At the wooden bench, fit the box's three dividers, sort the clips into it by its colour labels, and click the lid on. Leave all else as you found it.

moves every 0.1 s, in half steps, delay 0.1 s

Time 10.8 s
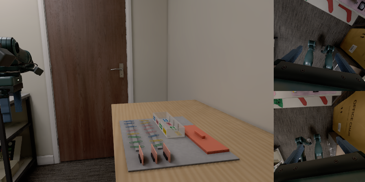C509 R420534322499600500533500405110e406491249 L396544391499600500532500405110e366500459

hold
B502501500
B507505498
B514509496
B522514494
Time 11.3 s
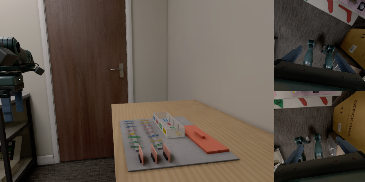C509 R421534323500600500532501405110e406491250 L397544392499600500532501405110e367500460

B530519493
B536523491
B542526490
B547530488
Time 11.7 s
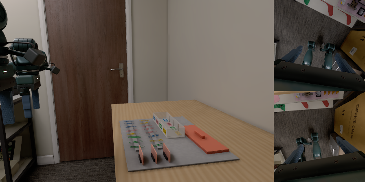C509 R430534333499600500530500405110e413491259 L407544402499600500530500405110e377500470

B552533487
B555535486
B558537486
B560538485
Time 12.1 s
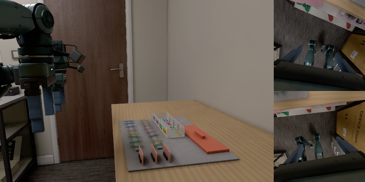C509 R446534349500600500527501404110e425491274 L426544419499600500526501403110e397500487

B561538485
B562538484
B561538485
B558537485
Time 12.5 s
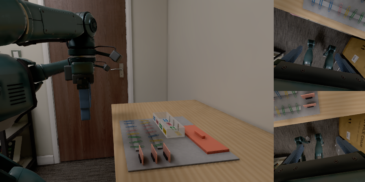C509 R465534366499600500522500402110e441491293 L448544437499600500522500402110e422500506

B554535486
B551532487
B548530488
B542526490
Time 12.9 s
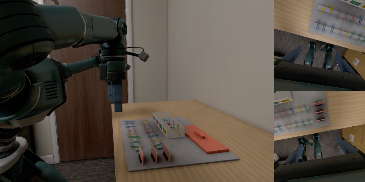C509 R483534382499600500518500402110e456491310 L468544453499600500518500402110e446500524

B536523491
B529519493
B523515494
B515510496
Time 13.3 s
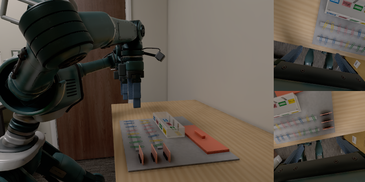C509 R494535391499600500516500401110e467491320 L482544463499600500516500401110e463500535

B508505498
hold
hold
hold
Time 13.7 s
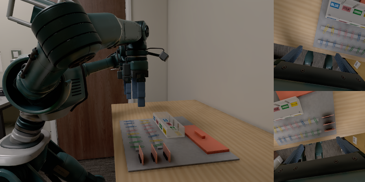C509 R496534392499600500515500401110e470491323 L484544465499600500515500401110e467500537

hold
R502502500500504500460 L500500504
R513512493500524500460 L496500526
R523526488500544500460 L491500555
R529534484500558500460 L485500585
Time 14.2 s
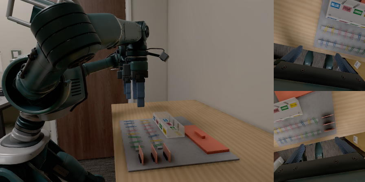C509 R497535392499600500509500400097e469491323 L484544466499600500515501401110e466500539

R532536483500564500460 L481500603
R534536483500566500460e498508496 L481502611
R534536481500566498460e498508496 L481500613
R534534483500566498460e500506498 L481500613
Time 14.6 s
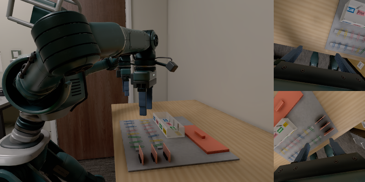C509 R504543389499600500465500406061e469494322 L481544486499600500515500401110e452504554

R532536483500564500500 L481500609
R534536481498564500500 L484502601
R534536481500566498500 L485500585
R534538481500566498500 L489498557
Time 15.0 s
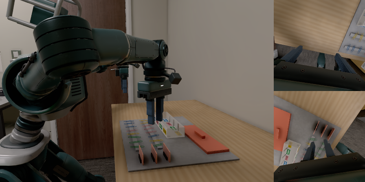C509 R511550385499600500427500432025e470496322 L477544509499600500515500401110e432509566

R534540481500564500500 L496500530
R529540484500558500500e508504505 L501500512
R525540488500552498500
R515530491500532498500
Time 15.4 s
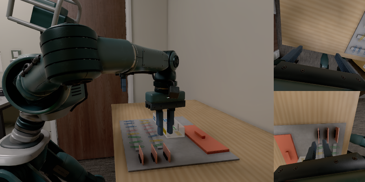C509 R517558381499600500404499472021e471498322 L476544517499600500515500401110e425510568

R506522497500512500500
R500510500
hold
hold
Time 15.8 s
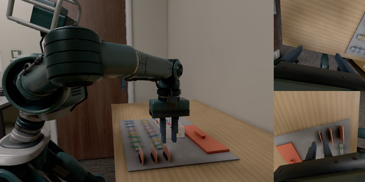C509 R519563380500600500401500486021e472499322 L476544517499600500515500401110e425510568

hold
R494524500
R488546499
R490544499
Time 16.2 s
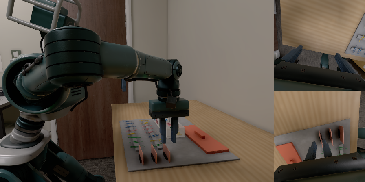C509 R519565380500600500401500486021e472500322 L476544517499600500515500401110e425510568

R496522500500500500478
hold
hold
hold
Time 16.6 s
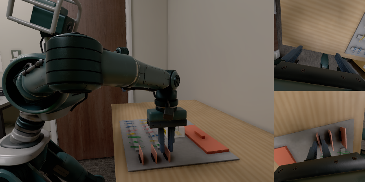C509 R518571380500600500401500486012e472502322 L476544517499600500515500401110e425510568

hold
hold
R500496500
R500478500
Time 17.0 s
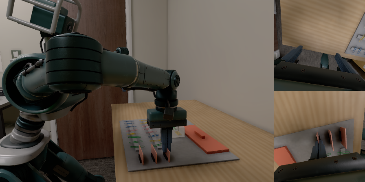C509 R518571380500600500401500486001e472502322 L476544517499600500515500401110e425510568

R500456502500496500500
R500440502500476500500
R501438506500454500500e498476506
R508452529498442500500
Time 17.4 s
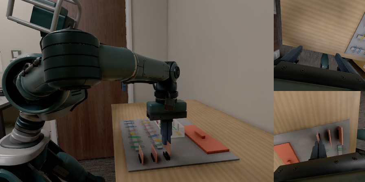C509 R518563380500600500402500479001e471500321 L476544517499600500515500401110e425510568

R513472555498440500500
R520490576500438500500
R521498582500436500500
R521500584500434500500
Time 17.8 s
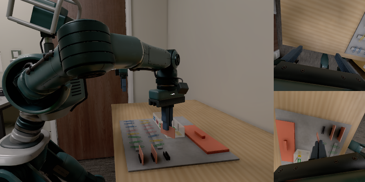C509 R520556390500600500420500441001e477496328 L476544517499600500515500401110e425510568

R521500584500436500500e546490570
R521500584500436500500e542492572 Le498494502
R521500584500436500500e540496574
R521500582500436500500
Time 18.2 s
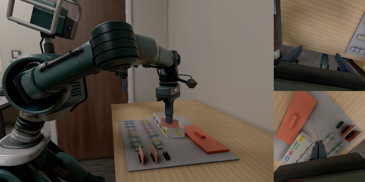C509 R525556407500600500455500411001e487494343 L476544517499600500515501401110e425510568

R521502582500436500500
R521506580500438500500
R518508570500444500500
R510512545500464500500
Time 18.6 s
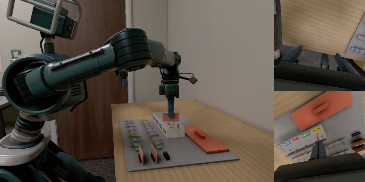C509 R529557424500600500499500400001e494495358 L476544517499600500515501401110e425510568

R504514518
R502510502
hold
hold
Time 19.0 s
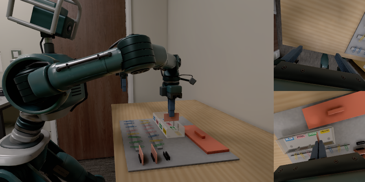C509 R531559430500600500515500401001e497497364 L476544517499600500515501401110e425510568

hold
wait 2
R498508498
R496516498502500500500
R496522498
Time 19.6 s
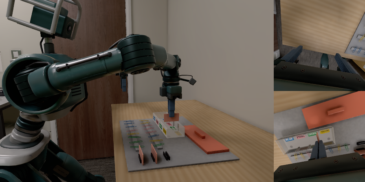C509 R530560430500600500515500401001e497498363 L476544517499600500515500401110e425510568

R500524500
R500532500
R500538500
R500534500
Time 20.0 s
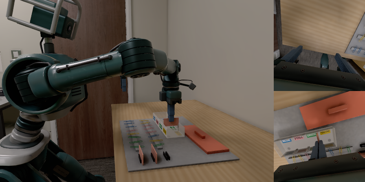C509 R530565430500600501515501401001e497500363 L476544517499600500515500401110e425510568

R500524500
R500514500
hold
hold
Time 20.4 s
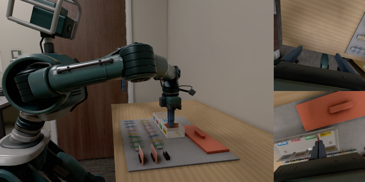C509 R530570430500600501515501401001e498503363 L476544517499600500515500401110e425510568

R500500500
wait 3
R500500500500500500513
hold
hold
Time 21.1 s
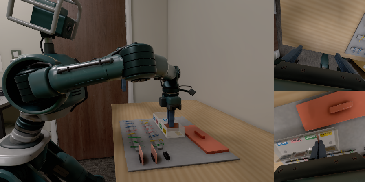C509 R530570430500600501515501401006e497503363 L476544517499600500515501401110e425510568

hold
hold
R500484500500502500500
R500464500500506500500
R495454490500524500500
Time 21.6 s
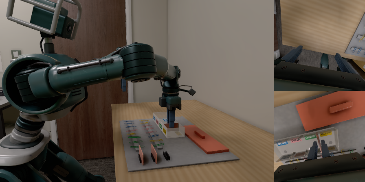C509 R530569430500600501514501401014e497502363 L476544517499600500515501401110e425510568

R488458475500544500508
R480472450500558500500
R472486431500562500500
R466498421500562500500
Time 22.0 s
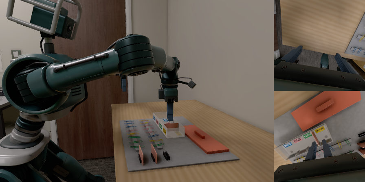C509 R528560425500600500487500401022e495498357 L476544517499600500515500401110e425510568

R466500421500562500500e462490425
R466502421500564500500e458490426
R468500423500562500500
R468500421500562500500
